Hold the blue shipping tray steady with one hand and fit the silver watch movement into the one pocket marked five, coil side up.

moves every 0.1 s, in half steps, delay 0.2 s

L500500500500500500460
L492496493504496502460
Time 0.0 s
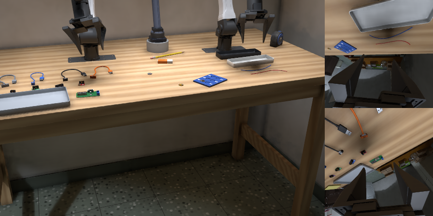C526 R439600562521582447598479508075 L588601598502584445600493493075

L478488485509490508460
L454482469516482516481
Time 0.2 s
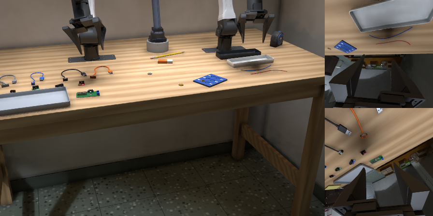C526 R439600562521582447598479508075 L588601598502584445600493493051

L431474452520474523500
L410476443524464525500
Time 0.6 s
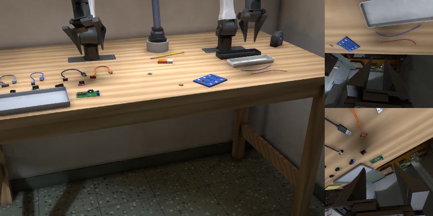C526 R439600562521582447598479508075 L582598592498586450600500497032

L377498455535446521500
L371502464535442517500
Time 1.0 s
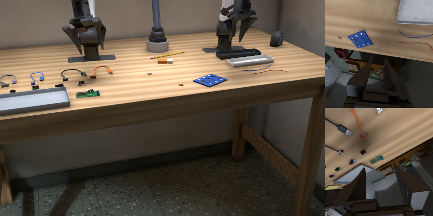C526 R439600562521582447598479508075 L562596581495592462598512516032

L364522481529442502500
L364530488527442498500
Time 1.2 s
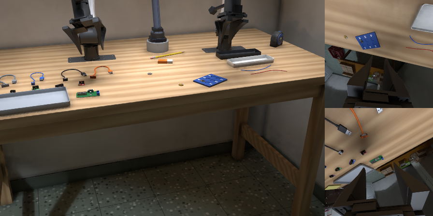C526 R439600562521582447598479508075 L551596578495594468596514526032

L366538496524444493500
L367542501520444491500
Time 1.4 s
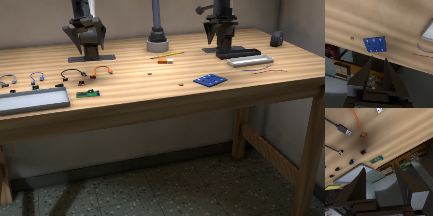C526 R439600562521582447598479508075 L540598576497596473592513536032

L370542506515446489500
L371544512511446487500
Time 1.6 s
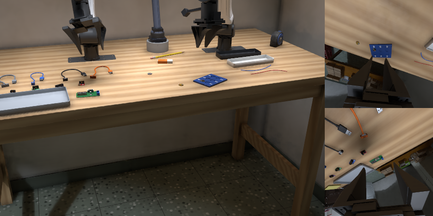C526 R439600562521582447598479508075 L529601575501597477588510546032

L374548517508448486500
L379554521505450485500
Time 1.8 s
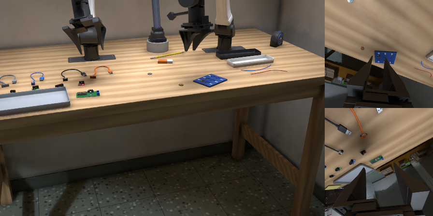C526 R439600562521582447598479508075 L519604575504598480584507554032

L383562528502450483500
L394566533501454481500
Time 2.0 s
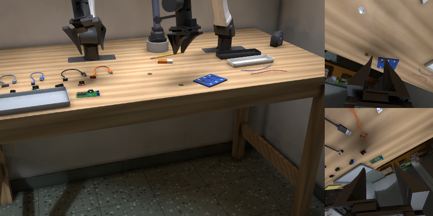C526 R439600562521582447598479508075 L511606576507598482580506560032

L409564534497458483500
L431554528496464486500
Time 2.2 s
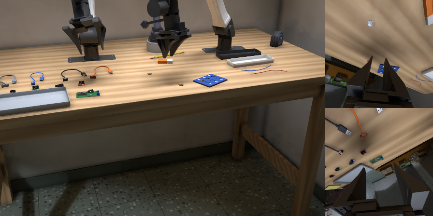C526 R439600562521582447598479508075 L499611579512598483573502568032

L456542520496470489500
L477528509
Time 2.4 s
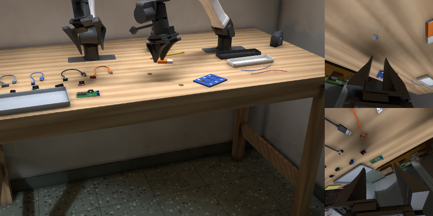C526 R439600562521582447598479508075 L493614581515598484570501572032

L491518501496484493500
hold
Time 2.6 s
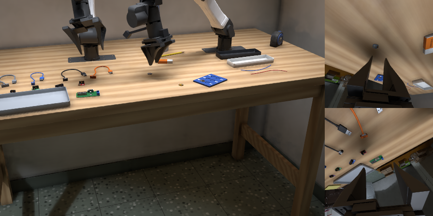C526 R439600562521582447598479508075 L489618583518597485564500577032

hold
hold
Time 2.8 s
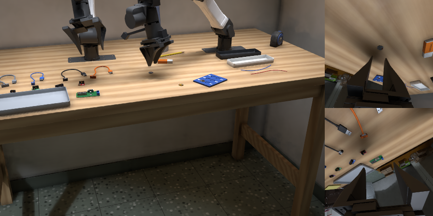C526 R439600562521582447598479508075 L489618583519597484562500578032

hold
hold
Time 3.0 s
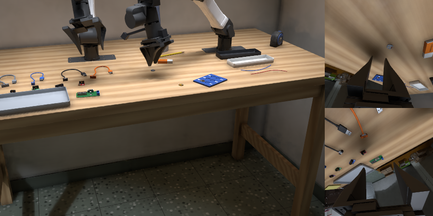C526 R439600562521582447598479508075 L489618583520597484561501579032

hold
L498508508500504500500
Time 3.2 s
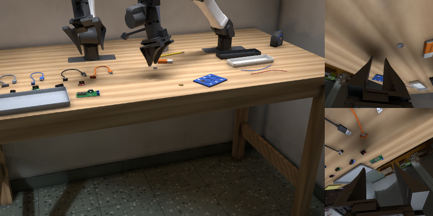C526 R439600562521582447598479508075 L489618583520597484561501579032

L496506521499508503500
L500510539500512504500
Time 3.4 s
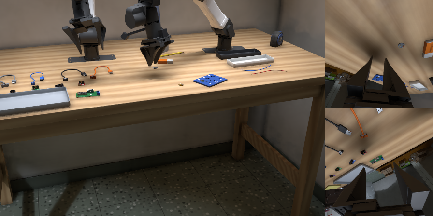C526 R439600562521582447598479508075 L489618583520597484561501579032

L502508556500516504500
L496494562498516508500
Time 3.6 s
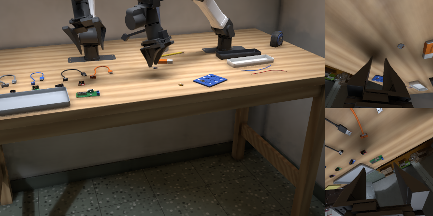C526 R439600562521582447598479508075 L490621585521597486562498578032

L493486560495516512500
L490488552494514513500
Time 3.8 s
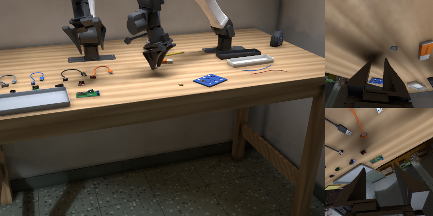C526 R439600562521582447598479508075 L492623590522597487565495576032

L491496540
L487504526496508509500
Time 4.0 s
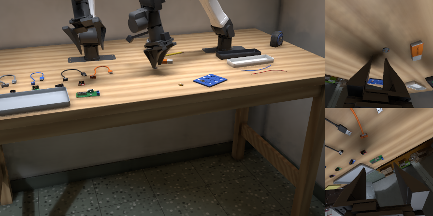C526 R439600562521582447598479508075 L492622595521597486567497574032

L484508509
L483512503
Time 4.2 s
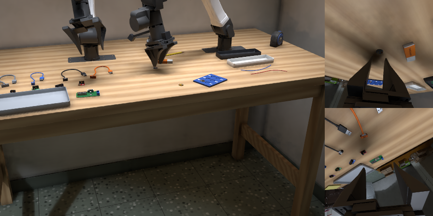C526 R439600562521582447598479508075 L493623598520597485568497573032

L486512499
L489512502
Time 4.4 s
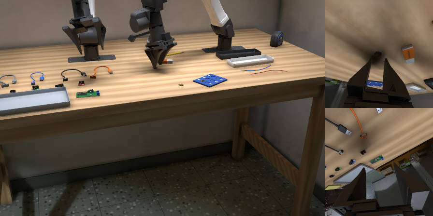C526 R439600562521582447598479508075 L492624598519597485569498573032

L493512504
L498522508501504502500
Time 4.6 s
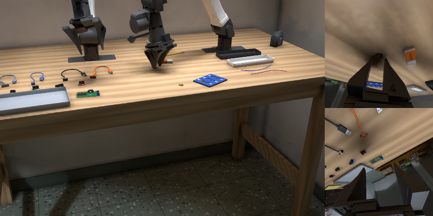C526 R439600562521582447598479508075 L492625598518597484569499573032

L503534512503504498500
L503536512505504497500
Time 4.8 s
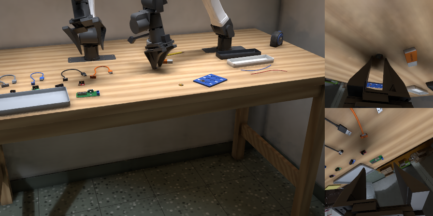C526 R439600562521582447598479508075 L491626598518597484569500573032

hold
hold
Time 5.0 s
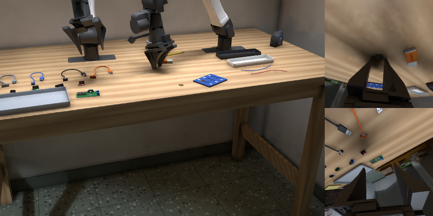C526 R439600562521582447598479508075 L491626598518597483569500573032

L500518507504500495500
L496504505502496496500
L491500505502494496500
L488498507503494498500
L488502507
L491510508503496498500
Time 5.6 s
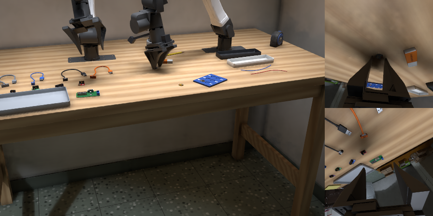C526 R439600562521582447598479508075 L491626598518597484568499573032

L497526511
L502538511505498497500
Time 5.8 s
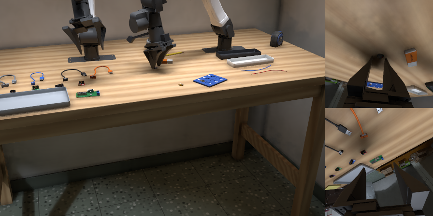C526 R439600562521582447598479508075 L491625598518597484567500574032

L502538511
hold
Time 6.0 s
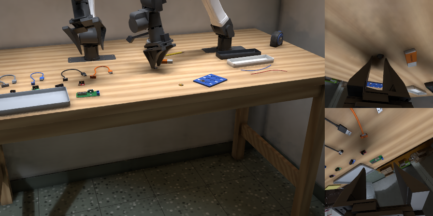C526 R439600562521582447598479508075 L491625598518597484567500574032

hold
R500500500500500500460 L502532511504500495478
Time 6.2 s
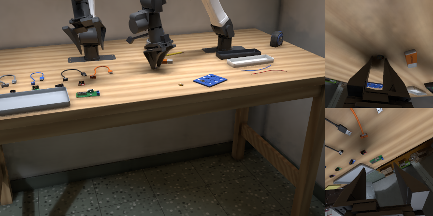C526 R439600562521582447598479508075 L490626598518597484567500575032

R500500500500500500460
R500500500500500500470 L506532515508500493500
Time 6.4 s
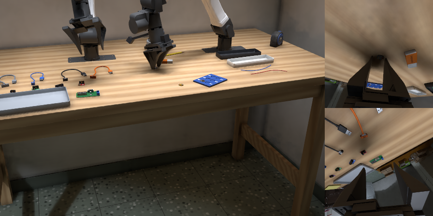C526 R439600562521582447598479508075 L490626598518597484567500575032

hold
L510532517
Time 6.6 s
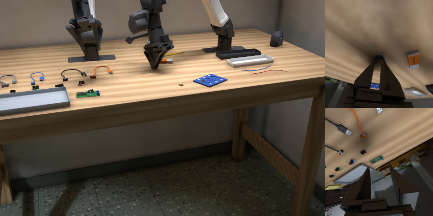C526 R439600562521582447598479508035 L489626597517597483566502575017

hold
R503498498499496503500 L510510510506502494500
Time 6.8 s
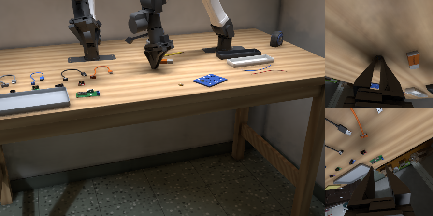C526 R439600562521582447598479508032 L490626597517597483566502575017

R510494494501488509500 L511472498502504499500
R520490486496478514500 L516448491503512501500
R533484474491466521500 L523436484507524500500
R539480468484460525500 L528438477512536500500
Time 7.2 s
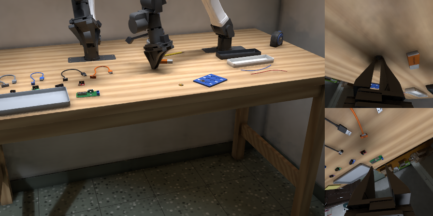C526 R440600562522583448598480510032 L490626597518597483566501575017

R542482469481456527500 L539456475517546497500
R543488471482456529500 L550474478521552492500
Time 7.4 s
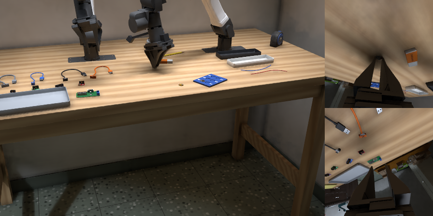C526 R443600561523583449597484518032 L491623596517597484570500572017

R543490475480454530500 L553486483523558491500
R545492479480454530500 L552492486524560493500
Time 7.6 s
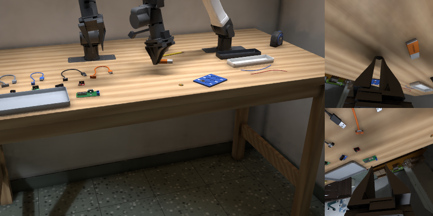C526 R447599560524583449595490529032 L493619593516597484576499565017

R546492483479454528500 L551496484524562493500
R545498490479454528500 L555498482525562495500
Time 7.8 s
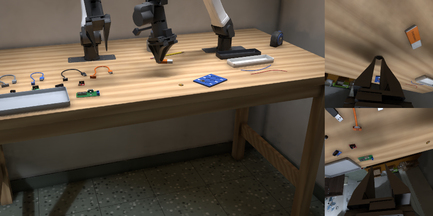C526 R451600559525583450592497540032 L497617591515598486583496556017

R542508497482454529500 L554496478523562496500
R543514503482454529500 L555496475522564499500
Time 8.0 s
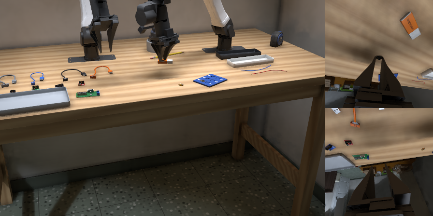C526 R453600560525583450588502548032 L500617590515598487587493548017

R545518506483454531500 L558498473521564500500
R545520511483454531500 L558500473519564501500
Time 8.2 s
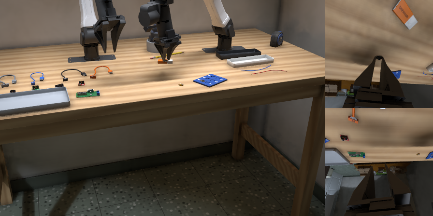C526 R458600560527582450580510559032 L504616587514599490594490533017

R544522512483454531500 L559502475520564502500
R546518512480456530500 L558504473518564503500
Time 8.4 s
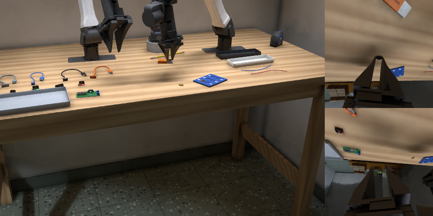C526 R462600561528582450572517568032 L508615585512599491597490520017

R548518512479456528500 L557504472518564503500
R553516511477456527500 L558506469516564504500
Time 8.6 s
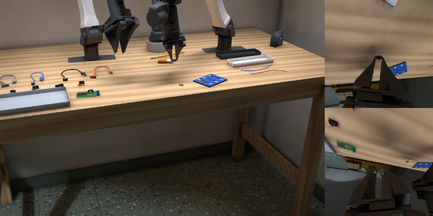C526 R466601563529582451562523575032 L512615583511599493599489507017

R557518511477456527500 L559506466516564504500
R562518511476456526500 L560508463515564505500
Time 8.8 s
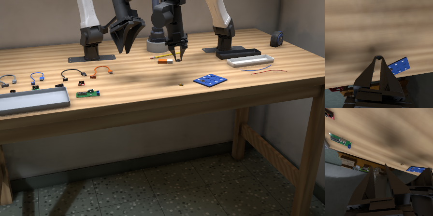C526 R469602564529582450554528579032 L515614581510599494599490497017

R568518509476454526500 L561510462513564506500
R577514506474456522500 L558514457511564507500
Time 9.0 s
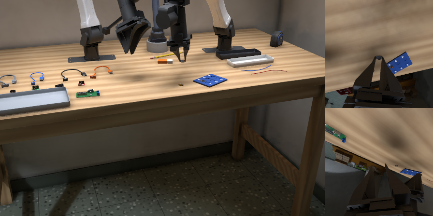C526 R475603567531581450541536584032 L520614578508600496598491481017

R590504504470456520500 L556518449507566508500
R599500500469456518500 L553522444503566510500
